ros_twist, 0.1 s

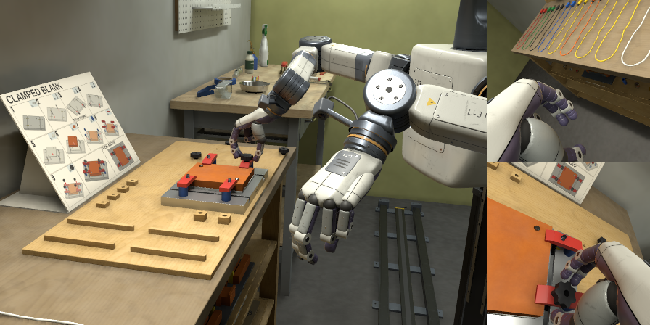R 451 -322 86, 3 -3 -100, 73 -68 4, 40, tips 15 20 124, 24 75 125, 6 74 125, -10 41 58, -22 41 52. L 505 413 166, 4 0 -100, -85 -53 -4, 32, tips 15 -23 124, 23 -70 126, 6 -70 125, -10 -40 66, -22 -39 59. Base. Camera 752 1081 494, -20 -94 -29, -98 20 3

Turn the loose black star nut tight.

right_twist: {linear: {x: 0.002, y: -0.008, z: -0.008}, angular: {x: 0.00, y: -0.01, z: 0.17}}
right_gripper: {position: 0.040}
right_thumb: {thumb_x: 0.000, thumb_y: 0.000, thumb_z: 0.000}
right_index: {index_x: 0.000, index_y: 0.000, index_z: 0.000}
right_middle: {middle_x: 0.000, middle_y: 0.000, middle_z: 0.000}
right_ring: {ring_x: 0.000, ring_y: 0.000, ring_z: 0.000}
right_little: {little_x: -0.008, little_y: -0.001, little_z: -0.016}
left_twist: {linear: {x: 0.000, y: 0.000, z: 0.000}, angular: {x: 0.00, y: 0.00, z: 0.00}}
left_gripper: {position: 0.032}
left_thumb: {thumb_x: 0.000, thumb_y: 0.000, thumb_z: 0.000}
left_index: {index_x: 0.000, index_y: 0.000, index_z: 0.000}
left_middle: {middle_x: 0.000, middle_y: 0.000, middle_z: 0.000}
left_ring: {ring_x: 0.000, ring_y: 0.000, ring_z: 0.000}
left_little: {little_x: 0.000, little_y: 0.000, little_z: 0.000}
cmd_vel: {linear: {x: 0.000, y: 0.000}, angular: {z: 0.00}}
